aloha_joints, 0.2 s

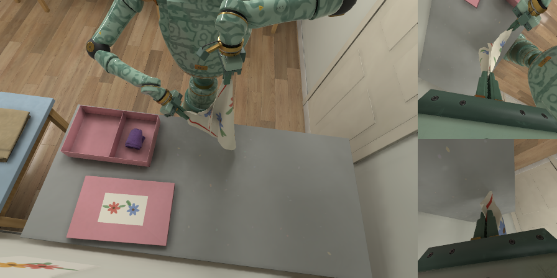R joints 40 42 -69 115 77 -54 -4, 361 -35 221, 14 69 -71, -98 20 1, 2. L joints 132 29 -108 107 152 -102 32, 387 112 533, 5 4 -100, -94 -32 -6, 3. Torso joints 499. Base. Camera 881 88 1112, -43 -1 -90, -12 99 5
[2.298, 0.499, -1.891, 1.865, 2.654, -1.786, 0.551, 0.03, 0.693, 0.737, -1.210, 2.001, 1.342, -0.939, -0.064, 0.02, 0.499, 0.000, 0.000, 0.000]

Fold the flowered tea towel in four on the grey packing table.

[2.402, 0.511, -2.021, 1.926, 2.688, -1.708, 0.891, 0.05, 0.782, 0.801, -1.238, 2.086, 1.446, -1.094, 0.015, 0.00, 0.499, 0.000, 0.000, 0.000]
